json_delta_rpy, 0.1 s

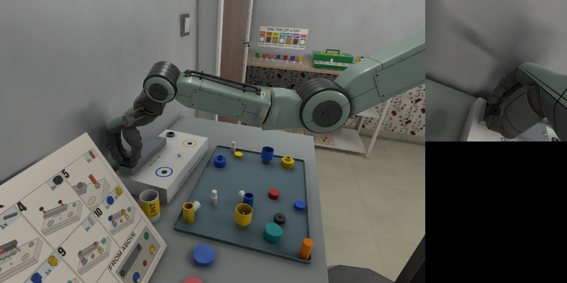R 874 23 903, 0 1 -100, 92 -39 0, 18, tips 18 37 148, 31 74 149, 8 74 150, -14 49 72. Base. Camera 581 572 1291, 10 -87 -49, -99 -13 4

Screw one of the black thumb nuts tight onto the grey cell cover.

{"arm": {"rotation": {"roll": 0.0, "pitch": 0.2, "yaw": -6.0}, "grip": 0.03}}
